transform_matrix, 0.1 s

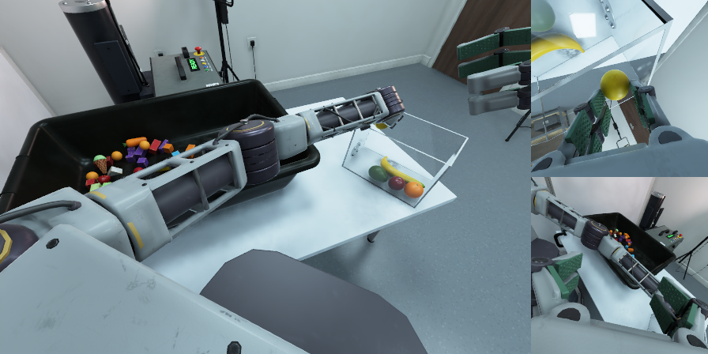R 510 -94 550, -1 85 -52, 100 -1 -4, 112. L 895 -72 240, 79 -18 -59, 36 91 21, 42. Camera 99 30 705, 60 27 -75, 41 -91 0
right matrix: 0.043 0.999 -0.012 0.510 0.523 -0.013 0.852 -0.094 0.851 -0.043 -0.523 0.550; gripper: 0.112
left matrix: -0.501 0.359 0.787 0.895 0.376 0.910 -0.176 -0.072 -0.779 0.208 -0.591 0.240; gripper: 0.042

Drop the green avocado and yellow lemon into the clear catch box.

right matrix: 0.042 0.999 -0.011 0.510 0.524 -0.013 0.852 -0.093 0.851 -0.042 -0.524 0.550
left matrix: -0.496 0.358 0.791 0.895 0.380 0.909 -0.173 -0.072 -0.781 0.215 -0.586 0.226; gripper: 0.060
